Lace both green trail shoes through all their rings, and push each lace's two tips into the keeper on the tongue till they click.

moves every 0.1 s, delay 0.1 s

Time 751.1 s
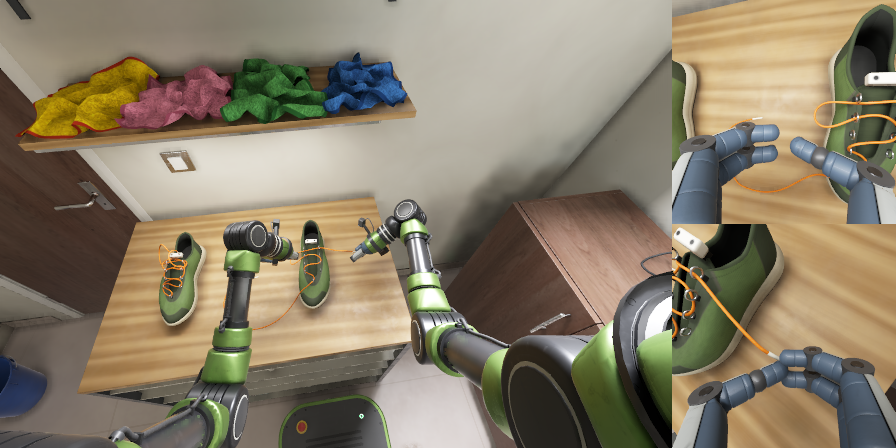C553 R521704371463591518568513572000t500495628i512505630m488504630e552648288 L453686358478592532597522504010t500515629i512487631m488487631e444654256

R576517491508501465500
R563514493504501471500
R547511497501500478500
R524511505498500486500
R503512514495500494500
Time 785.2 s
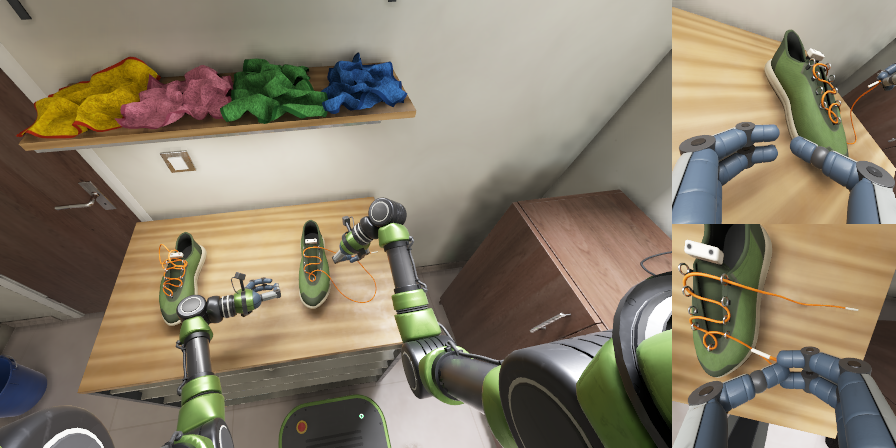C553 R507689359488598514590505543000t500496626i512502629m488502629e547652276 L451704344556550566583459462010t500515630i512487630m488487631e440656240

R446503499505497505500
R457507502503498503500
R467508503
R479506502
hold
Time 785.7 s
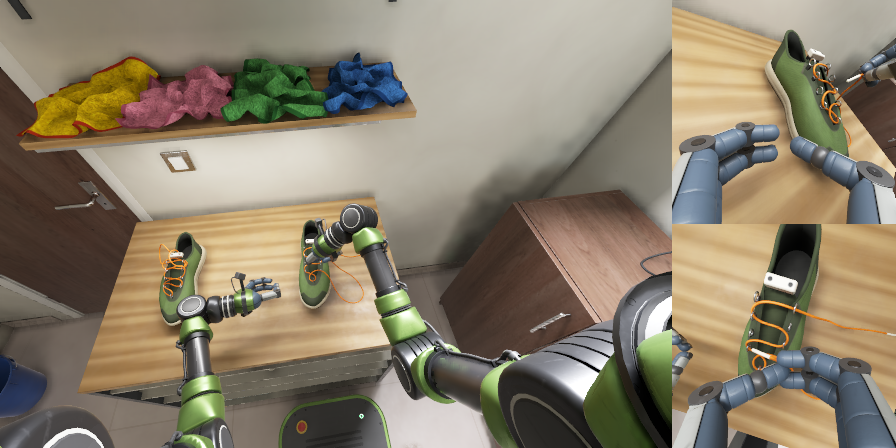C553 R488690359483597519588506547000t500496626i512502629m488502629e543652277 L452704344556550566583458462010t500515630i512487630m488487631e441656240

hold
hold
hold
hold
hold
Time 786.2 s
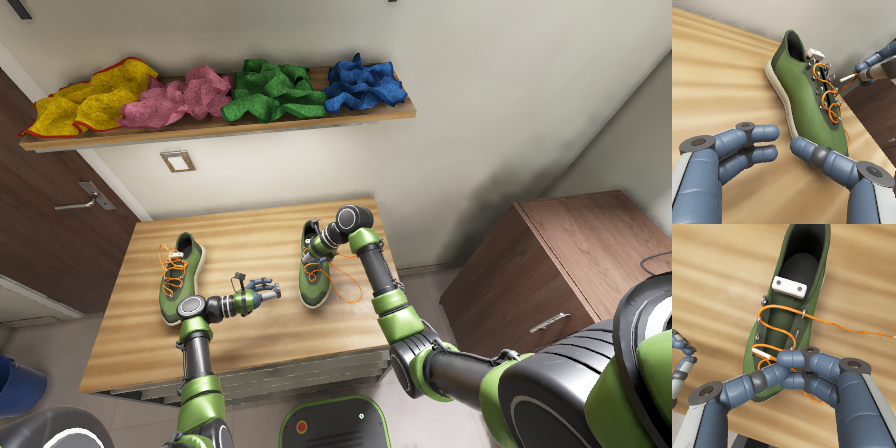C553 R486691359483597519588507547000t500496626i512502629m488502629e542652277 L452704344556550566583459462010t500515630i512487630m488487631e441656240

R501500499
hold
hold
hold
R501501503501497498500
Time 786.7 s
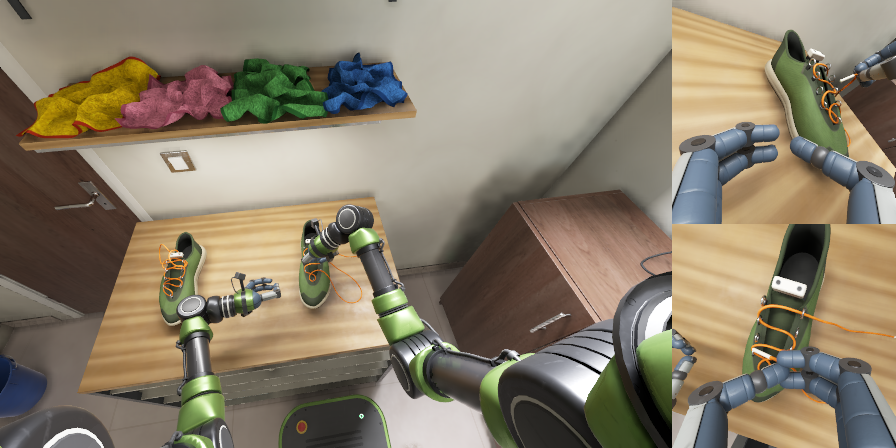C553 R486691359483597519588507547000t500496626i512502629m488502629e542652277 L452704344556550566583458462010t500515630i512487630m488487631e441656240

R501502506502493495500
R500504509502490493500
R500505509502489492500
R500508508501491494500
R500511504501494496500
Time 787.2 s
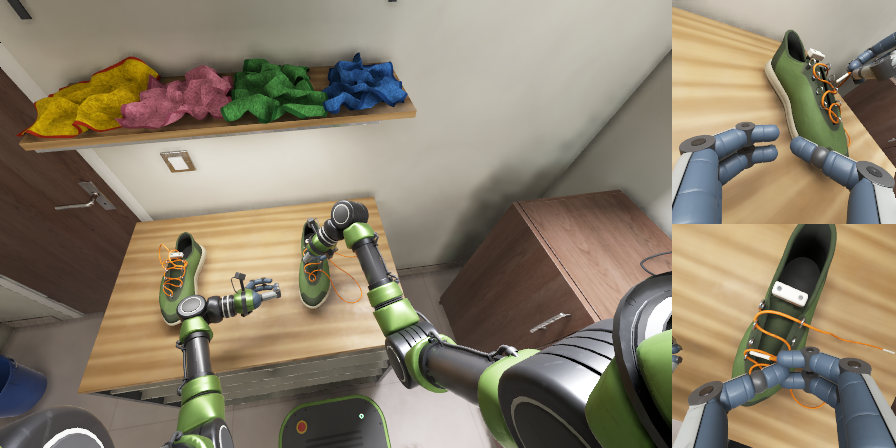C553 R487692362488597520583499556000t500496626i512502629m488502629e540650281 L452704344556550566583458462010t500515630i512487630m488487631e441656239

R499512501
R498511499
hold
hold
hold
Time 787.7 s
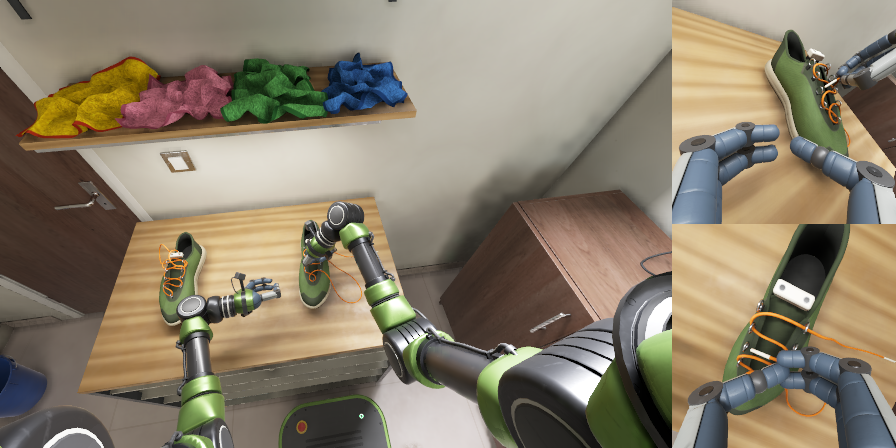C553 R486697363489597520580497559000t500496626i512502629m488502629e539649283 L452704344556550566583459462010t500515630i512487630m488487631e441656239

R500500499
hold
hold
R499501498
R497502497
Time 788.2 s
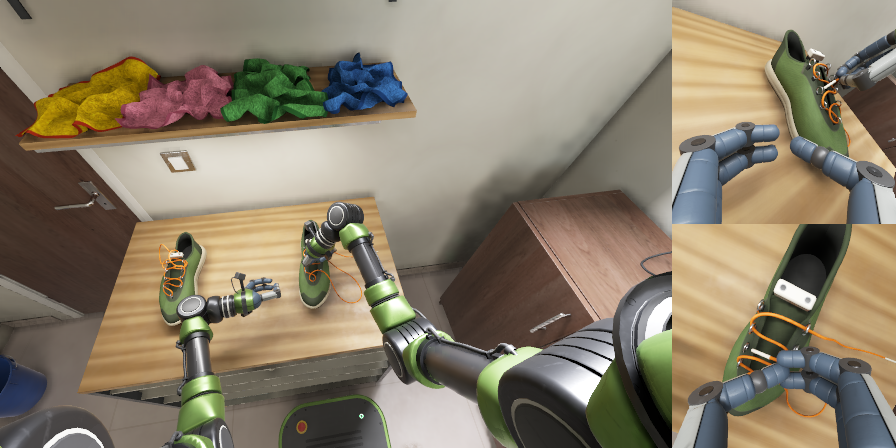C553 R486697363489597520580497559000t500496626i512502629m488502629e539649283 L452704344556550566583458462010t500515630i512487630m488487631e441656239

R495503497
R495502497
R495502498
R495502498
hold
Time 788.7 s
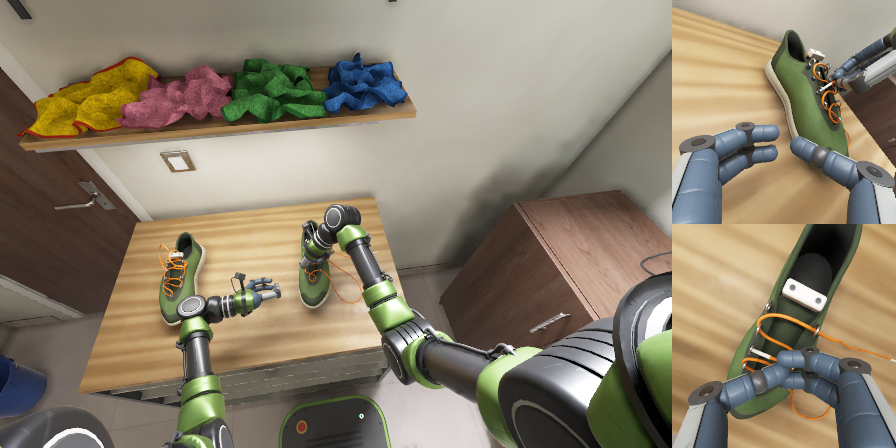C553 R484698363489597520580497559000t500496626i512502629m488502629e538649283 L452704344556550566583458462010t500515630i512487630m488487631e441656239

hold
R500500498
Rt500505498i500495498m500496498
Rt500502500i500498500m500498500
hold
